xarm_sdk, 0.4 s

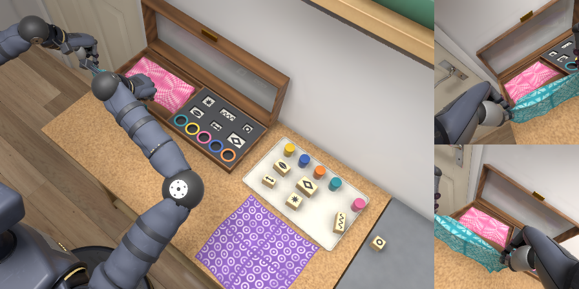R 569 66 164, 1 14 -99, 100 -9 0, 0, tips 15 38 125, 17 52 126, 7 45 63, -10 43 56, -22 42 51. L 588 264 166, -2 -13 -99, -100 10 0, 0, tips 16 -38 126, 18 -52 126, 7 -45 63, -10 -43 56, -22 -42 51. Base. Camera 123 -504 1081, 43 27 -86, 57 -82 2
right.set_servo_cartesian([569.2, 66.3, 164.4, 179.9, -8.2, 85.0])
right.set_gripper_position(0)
right.move_thumb(15.0, 38.5, 125.4)
right.move_index(17.2, 51.6, 125.7)
right.move_middle(6.5, 44.9, 62.6)
right.move_ring(-10.0, 43.1, 55.9)
right.move_little(-21.7, 41.6, 51.2)
left.set_servo_cartesian([587.7, 264.4, 166.5, 179.8, -7.6, -95.4])
left.set_gripper_position(0)
left.move_thumb(15.8, -37.7, 125.9)
left.move_index(17.8, -52.0, 125.9)
left.move_middle(6.6, -44.7, 62.8)
left.move_ring(-10.1, -42.7, 55.8)
left.move_little(-21.8, -41.7, 51.0)
base.move(0.0, 0.0, 0.0)

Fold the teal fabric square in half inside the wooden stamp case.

right.set_servo_cartesian([572.3, 66.3, 162.3, 179.9, -8.2, 85.1])
right.move_thumb(16.8, 55.4, 119.5)
right.move_index(19.2, 36.6, 120.2)
right.move_middle(6.5, 45.0, 62.5)
right.move_ring(-10.2, 43.4, 55.7)
right.move_little(-21.0, 40.7, 51.9)
left.set_servo_cartesian([590.8, 263.4, 160.3, 179.8, -7.5, -95.5])
left.move_thumb(16.2, -57.0, 119.8)
left.move_index(19.3, -36.2, 120.0)
left.move_middle(6.6, -44.5, 63.4)
left.move_ring(-10.2, -42.7, 55.7)
left.move_little(-21.4, -41.7, 51.1)
